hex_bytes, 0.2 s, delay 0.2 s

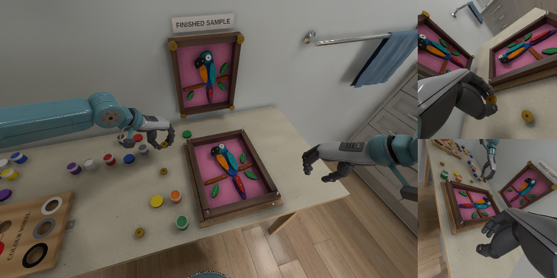R 294 409 236, 0 100 0, -76 0 65, 27, tips 15 26 125, 24 67 126, 6 68 125. L -156 457 379, 1 100 -1, -74 0 -67, 19, tips 15 -30 124, 23 -63 125, 6 -63 125. Base. Head 0 49. Camera 555, 0 75 66, 100 0 0

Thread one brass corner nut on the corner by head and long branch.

800800800800800800B7F8008008008008008008008008007CD65585B7FD818A14F58800800800800800800800800800800800800800800
